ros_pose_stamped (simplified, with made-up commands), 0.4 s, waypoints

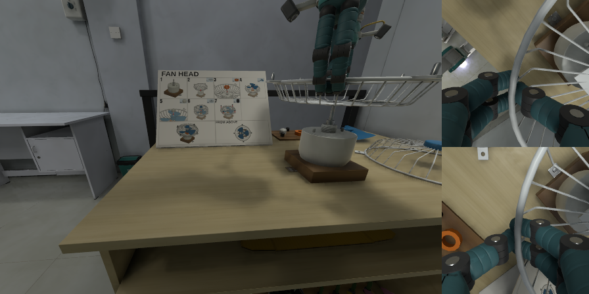R 629 -401 205, -4 -5 -100, -75 66 0, 0, tips 0 -3 144, 12 3 146, -12 3 146. L 434 -216 204, -5 -4 -100, 68 -73 -1, 0, tips 0 2 144, 12 -5 146, -12 -5 146. Base. Camera 188 -11 196, 93 -11 -34, -12 -99 0
right_pose: {position: {x: 0.6285, y: -0.4010, z: 0.2054}, orientation: {x: 0.413, y: -0.910, z: 0.012, w: 0.029}}
right_gripper: {position: 0.0000}
right_thumb: {thumb_x: 0.0000, thumb_y: -0.0031, thumb_z: 0.1440}
right_index: {index_x: 0.0115, index_y: 0.0032, index_z: 0.1458}
right_middle: {middle_x: -0.0115, middle_y: 0.0031, middle_z: 0.1458}
left_pose: {position: {x: 0.4344, y: -0.2157, z: 0.2042}, orientation: {x: 0.930, y: 0.367, z: -0.028, w: 0.008}}
left_gripper: {position: 0.0000}
left_thumb: {thumb_x: 0.0000, thumb_y: 0.0022, thumb_z: 0.1441}
left_index: {index_x: 0.0115, index_y: -0.0050, index_z: 0.1457}
left_middle: {middle_x: -0.0115, middle_y: -0.0052, middle_z: 0.1458}
base: {forward: 0.0000, left: 0.0000, turn_left: 0.000}

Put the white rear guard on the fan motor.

right_pose: {position: {x: 0.6285, y: -0.4010, z: 0.1654}, orientation: {x: 0.413, y: -0.910, z: 0.012, w: 0.029}}
right_thumb: {thumb_x: 0.0000, thumb_y: 0.0066, thumb_z: 0.1388}
right_index: {index_x: 0.0115, index_y: -0.0050, index_z: 0.1420}
right_middle: {middle_x: -0.0115, middle_y: -0.0049, middle_z: 0.1421}
left_pose: {position: {x: 0.4344, y: -0.2157, z: 0.1642}, orientation: {x: 0.930, y: 0.367, z: -0.004, w: -0.001}}
left_thumb: {thumb_x: 0.0000, thumb_y: -0.0077, thumb_z: 0.1388}
left_index: {index_x: 0.0115, index_y: 0.0022, index_z: 0.1426}
left_middle: {middle_x: -0.0115, middle_y: 0.0022, middle_z: 0.1426}
